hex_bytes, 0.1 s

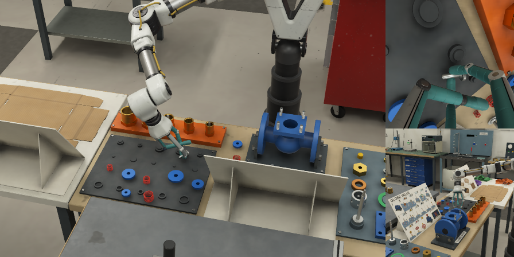R -69 1428 1538, 41 90 11, 89 -43 15, 35, tips 0 54 154, 7 1 199, -9 8 200. Base. Camera 1445, -1 65 76, 100 2 0

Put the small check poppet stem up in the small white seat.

7FF8057EE87D82C845E19800800800800800800800800800800800800
